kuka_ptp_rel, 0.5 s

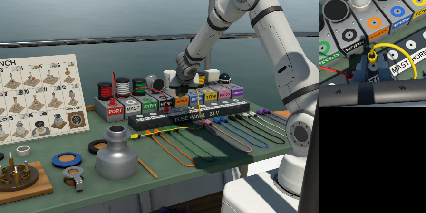R joints -6 33 106 -89 21 -69, 723 -16 968, 64 -30 -71, -42 -91 0, 16. Torso joints 497. Camera -517 771 1429, 82 -46 -34, -48 -88 3

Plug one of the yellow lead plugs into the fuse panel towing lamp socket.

PTP_REL {A1 -0.06, A2 0.38, A3 -0.38, A4 0.08, A5 0.04, A6 -0.04}
GRIP(0.4)
